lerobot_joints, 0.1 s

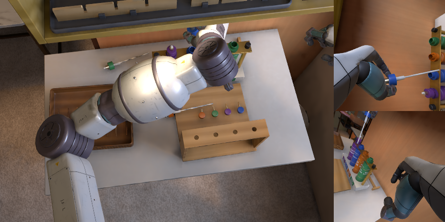R joints 117 79 -100 93 129 -39 -49, 737 -471 269, 23 21 -95, 70 64 31, 28, tips 24 24 133, 25 91 135, 9 54 93. L joints 95 17 -61 107 19 -95 10, 787 -64 400, 55 44 -71, -73 67 -14, 14, tips 22 -34 153, 23 -81 154, 9 -56 78. Torso joints 481. Base. Camera 263 77 1195, 33 -4 -94, -13 -99 0
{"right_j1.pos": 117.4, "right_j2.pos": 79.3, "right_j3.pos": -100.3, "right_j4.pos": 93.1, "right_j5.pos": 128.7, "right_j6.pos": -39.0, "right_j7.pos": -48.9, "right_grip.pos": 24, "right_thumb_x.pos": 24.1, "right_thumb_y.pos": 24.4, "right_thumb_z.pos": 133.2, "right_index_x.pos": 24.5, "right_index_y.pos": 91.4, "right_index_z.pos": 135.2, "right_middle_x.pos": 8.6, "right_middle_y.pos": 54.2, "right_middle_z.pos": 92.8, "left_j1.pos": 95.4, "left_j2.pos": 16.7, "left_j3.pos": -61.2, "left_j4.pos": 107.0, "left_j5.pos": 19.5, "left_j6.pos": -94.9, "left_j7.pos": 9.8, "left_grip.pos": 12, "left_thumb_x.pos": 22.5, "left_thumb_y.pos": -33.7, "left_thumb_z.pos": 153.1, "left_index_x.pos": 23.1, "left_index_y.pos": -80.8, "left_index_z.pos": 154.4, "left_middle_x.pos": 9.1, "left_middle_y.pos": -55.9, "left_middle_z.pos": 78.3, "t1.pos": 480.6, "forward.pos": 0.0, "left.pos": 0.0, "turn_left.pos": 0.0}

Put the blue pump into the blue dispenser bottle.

{"right_j1.pos": 117.3, "right_j2.pos": 79.3, "right_j3.pos": -100.3, "right_j4.pos": 93.1, "right_j5.pos": 128.8, "right_j6.pos": -39.0, "right_j7.pos": -49.0, "right_grip.pos": 23, "right_thumb_x.pos": 24.1, "right_thumb_y.pos": 24.5, "right_thumb_z.pos": 133.2, "right_index_x.pos": 24.5, "right_index_y.pos": 91.6, "right_index_z.pos": 134.8, "right_middle_x.pos": 8.6, "right_middle_y.pos": 54.2, "right_middle_z.pos": 93.0, "left_j1.pos": 98.7, "left_j2.pos": 15.9, "left_j3.pos": -65.3, "left_j4.pos": 103.7, "left_j5.pos": 18.8, "left_j6.pos": -91.4, "left_j7.pos": 3.7, "left_grip.pos": 0, "left_thumb_x.pos": 23.5, "left_thumb_y.pos": -49.1, "left_thumb_z.pos": 149.1, "left_index_x.pos": 25.2, "left_index_y.pos": -65.4, "left_index_z.pos": 149.8, "left_middle_x.pos": 9.1, "left_middle_y.pos": -55.5, "left_middle_z.pos": 78.2, "t1.pos": 480.6, "forward.pos": 0.1, "left.pos": 0.0, "turn_left.pos": 0.0}
